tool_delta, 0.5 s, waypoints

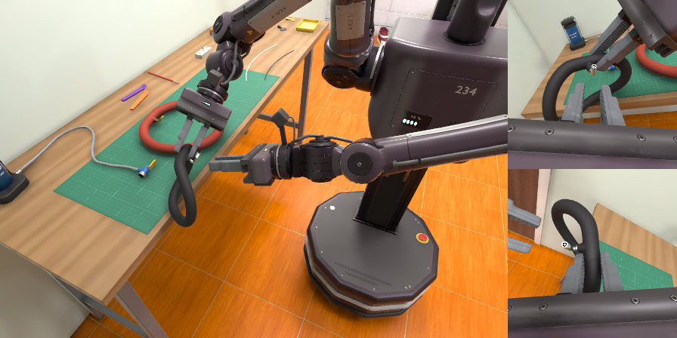R -160 434 494, -41 55 -73, -87 -47 14, 20. L -86 437 453, -95 23 23, 31 40 86, 20. Camera 564, -2 71 71, 100 3 0

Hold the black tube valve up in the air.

R500500500500500500480 L500500512500500500500
